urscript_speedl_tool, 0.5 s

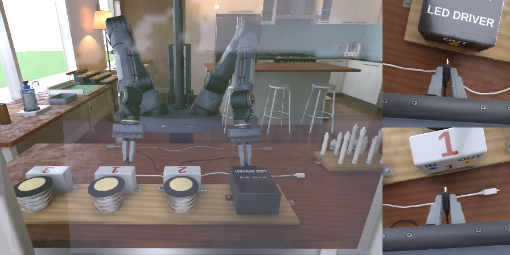R -231 402 754, -4 92 -38, -99 0 11, 12. L 193 414 741, 5 92 -39, -99 0 -11, 12. Base. Camera 482, 0 35 94, 100 1 0

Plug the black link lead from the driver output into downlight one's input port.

speedl(in_tool([0.021, -0.023, 0.045, 0.05, 0.00, -0.14]), a=5) # right
rq_move(255) # right
speedl(in_tool([0.012, 0.006, 0.019, -0.07, 0.00, 0.16]), a=5) # left
rq_move(255) # left
set_base([0.000, 0.000, 0.000])
